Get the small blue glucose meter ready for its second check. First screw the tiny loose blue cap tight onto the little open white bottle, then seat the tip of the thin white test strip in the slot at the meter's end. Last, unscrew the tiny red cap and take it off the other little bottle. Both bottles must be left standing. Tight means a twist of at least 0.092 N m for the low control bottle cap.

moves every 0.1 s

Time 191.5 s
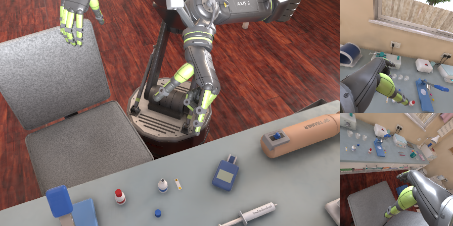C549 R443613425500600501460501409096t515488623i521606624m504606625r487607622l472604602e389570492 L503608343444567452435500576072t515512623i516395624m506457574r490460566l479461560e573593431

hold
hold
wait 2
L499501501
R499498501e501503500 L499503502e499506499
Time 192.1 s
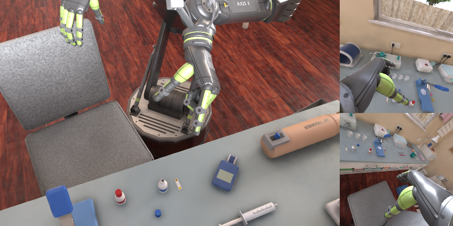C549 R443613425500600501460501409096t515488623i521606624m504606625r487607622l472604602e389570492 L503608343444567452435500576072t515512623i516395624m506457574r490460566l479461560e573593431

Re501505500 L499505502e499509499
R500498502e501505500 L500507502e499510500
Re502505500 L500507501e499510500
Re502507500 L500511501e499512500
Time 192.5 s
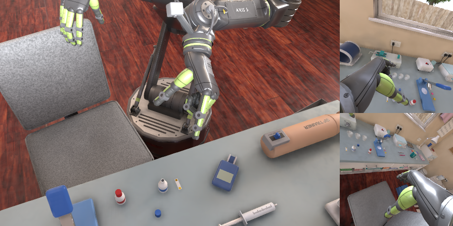C549 R443613425500600501460500409096t515488623i521606624m504606625r487607622l472604602e390572492 L503611344444567452435500576072t515512623i516395624m506457574r490460566l479461560e573597431

Re502508501 L499512501e499514499
Re502507501 L499513502e499515499
Re503509501 L499515502e499518500
Re503509501 L500515501e499518500
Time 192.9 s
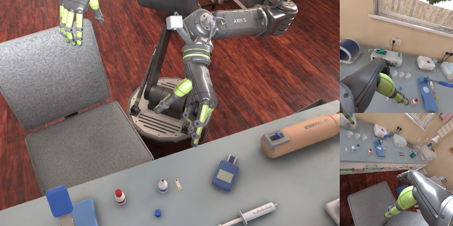C549 R443613425500600501459501409096t515488623i521606624m504606625r487607622l472604602e391575493 L503619344444567452435500576072t515512623i516395624m506457574r490460566l479461560e573604431

Re503511501 L500518501e499520500
Re504511501 L499518501e499520500
R500498502e504511501 L499520502e499522500
Re504511501 L499519502e499522500
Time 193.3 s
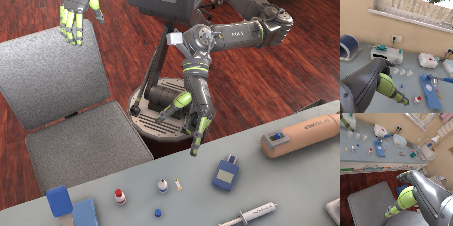C549 R443613425500600501459501409096t515488623i521606624m504606625r487607622l472604602e392580493 L503627344444567452435500576072t515512623i516395624m506457574r490460566l479461560e573613431

Re504511501 L500520502e499521500
Re504511501 L500521501e500521500
Re504511501 L500521501e500521500
Re505511501 L499521501e499521500
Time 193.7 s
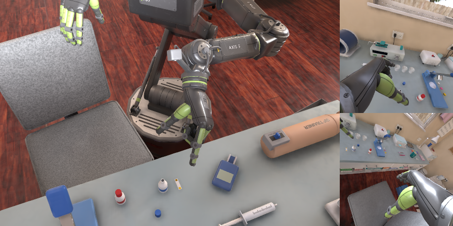C549 R443613425500600501459501409096t515488623i521606624m504606625r487607622l472604602e394585494 L503637344444567452435500576072t515512623i516395624m506457574r490460566l479461560e573622431

Re505511501 L499520501e499521500
R499499502e505511501 L499519501e500520500
Re505511501 L500517502e500519500
Re506511501 L500517502e500520500
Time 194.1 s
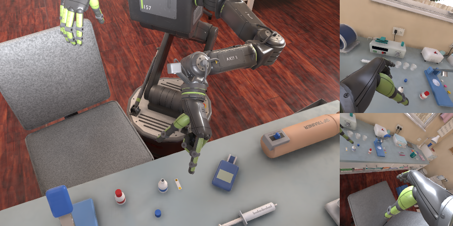C549 R443613425500600501459501409096t515488623i521606624m504606625r487607622l472604602e397589494 L503647344444567452435500576072t515512623i516395624m506457574r490460566l479461560e573631431

Re507511501 L500517501e499520500
Re507511501 L499516501e499519499
Re507511501 L499515501e499519499
Re507511501 L499514501e499518500
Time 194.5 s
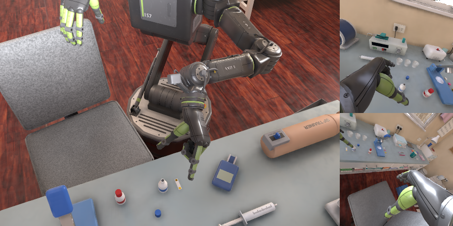C549 R443613425500600501459501409096t515488623i521606624m504606625r487607622l472604602e400594495 L503655344444567452435500576072t515512623i516395624m506457574r490460566l479461560e573639431

R500499502e506509501 L500512501e500516500
R500500502e505508501 L500511502e500513500
Re504506501 L500509501e500511500
Re503505500 L499508501e500509500
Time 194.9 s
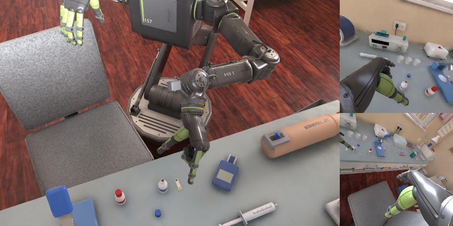C549 R443613425500600501459501409096t515488623i521606624m504606625r487607622l472604602e402597495 L503660344444567452434500576072t515512623i516395624m506457574r490460566l479461560e573645431

Re502504500 L499506501e500507500
L499504502
Re501503500 Le500503500
L500499501
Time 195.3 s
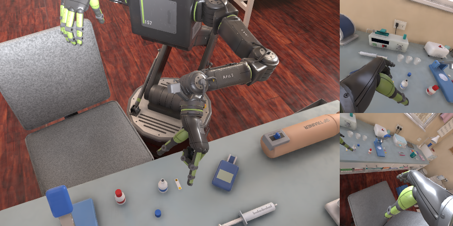C549 R443613425500600501459501409096t515488623i521606624m504606625r487607622l472604602e403598495 L502662344444567452435500576072t515512623i516395624m506457574r490460566l479461560e573647431

hold
hold
hold
L497502499t500496501i500504501
L495504498t500488501i500511501
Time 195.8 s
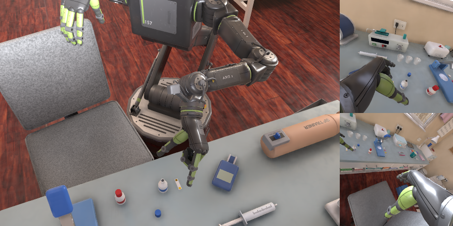C549 R443613425500600501459500409096t515488623i521606624m504606625r487607622l472604602e403598495 L502663343444567452435500576068t515510624i516397625m506457574r490460566l479461560e572648430

R499500501 L494505497t500489501i500512501
L494504497t500488499i499514495
L494504497t500490494i500513488
L494504497t500488487i501513483
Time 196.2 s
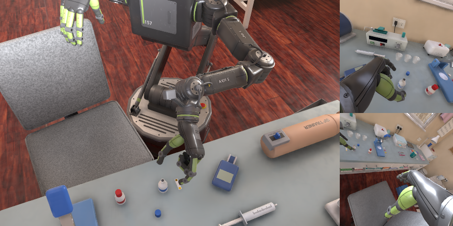C549 R443613425500600501459501409096t515488623i521606624m504606625r487607622l472604602e403598495 L500665341444567452435500576045t515496623i515415620m506457574r490460566l479461560e570649429

L495504497t500488484i501510487
L495504498t501490488i501510494
L495504498t501487494i501510499
L495503498i501510500
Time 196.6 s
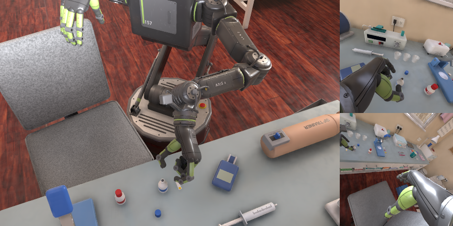C549 R443613425500600501459501409096t515488623i521606624m504606625r487607622l472604602e403598495 L497667340444567452434500576021t516479607i517430608m506457574r490460566l479461560e567650429

L495503498t501490499i501505500
L495503498t500500499i500501499
L496502498t500502499i500502499m500500499r500500498l500500499
L497502499t500500499i500502500m500500501r500500499l501500500
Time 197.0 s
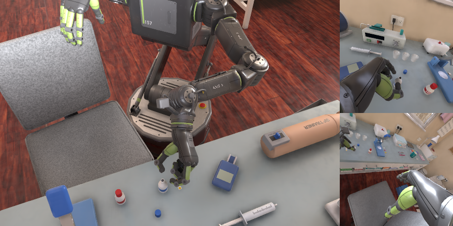C549 R443613425500600501459501409096t515488623i521606624m504606625r487607622l472604602e403598495 L496669338444567452435500576016t517476606i517434607m506457574r490460566l478461559e565650428

L496502499t500497500m500500501
L496502499t501496500m500500501r500500501l500500501
L497501499t500499500i500502500
L497501499t501497499i501504498m500500498r500500498l500500499
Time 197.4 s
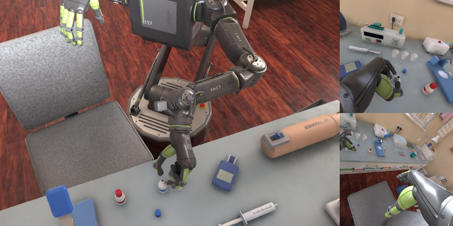C549 R443613425500600501459501409096t515488623i521606624m504606625r487607622l472604602e403598495 L494670337444567452435500576011t517473606i518436608m506457575r490460566l478461560e564651428

L497501499t500500499i500501500m500500499r500500499l501500500
L497501499t500499500i500499500m500499500r501500500
L497501500t500500501m500500501r500500501
L498501500m500500501
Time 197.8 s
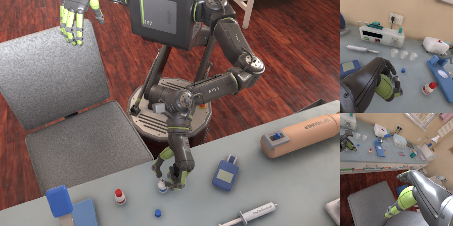C549 R443613425500600501459501409096t515488623i521606624m504606625r487607622l472604602e403598495 L493672337444567452435500576010t517471606i518435608m506456574r490460566l479461560e562652427

L498500500499499500500
L498500500
L499500500500500500500
hold
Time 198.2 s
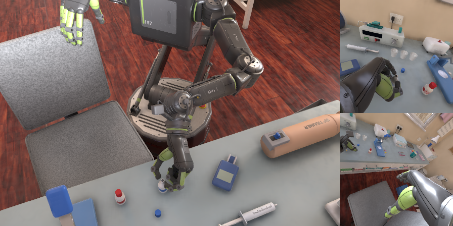C549 R443613425500600501459501409096t515488623i521606624m504606625r487607622l472604602e403598495 L493672336444567451434500575010t517471607i518435608m506457574r490460566l479461560e561652427

hold
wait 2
Lt500495500i500505500
hold
hold
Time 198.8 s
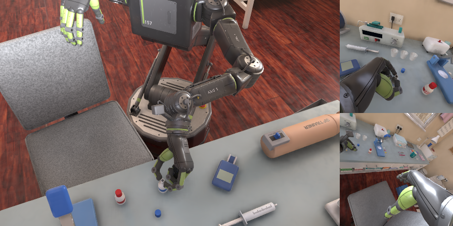C549 R443613425500600501459501409096t515488623i521606624m504606625r487607622l472604602e403598495 L493672336444567451434500575005t517468607i518439608m506457574r490460566l479461560e561652427

Lt500498500i501505500
Li501505500
Lt500502500i501505500
Lt500504500
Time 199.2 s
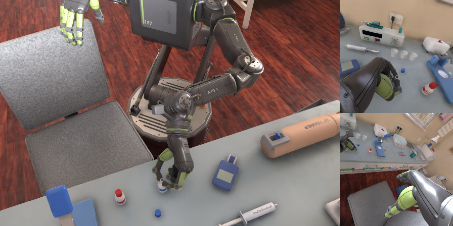C549 R443613425500600501459501409096t515488623i521606624m504606625r487607622l472604602e403598495 L493672336444567451434500575002t517467607i519443608m506457574r490460566l479461560e561652427

Lt500499499i500501499m500500499
Lt500495498i500503498m500500497r500500498l500500498
Lt501492497i501505497r500500497
Lm500500497l501500497
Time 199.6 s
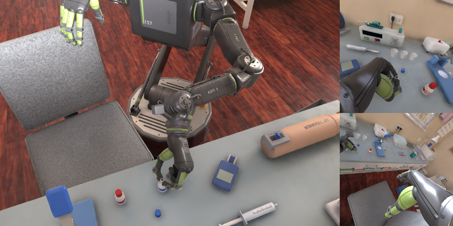C549 R443613425500600501459501409096t515488623i521606624m504606625r487607622l472604602e403598495 L493672336444567451434500575001t517466606i519444608m506457572r490460564l479461558e561652427

Li501506497m500500497r500500497
L499499501m500500497r500500497l501500497
Lt500494498m500500497
Lm500500497r500500497l500500498
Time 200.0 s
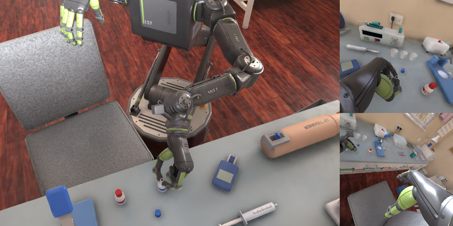C549 R443613425500600501459501409096t515488623i521606624m504606625r487607622l472604602e403598495 L493672336444567451434500575000t518466606i519445608m506457568r490460561l479461555e561652427

L499495505m500500497l500500498
L499487511
L499484520m500500497r500499498l500499498e511492502
L498489532t500497499i501504498r500499498
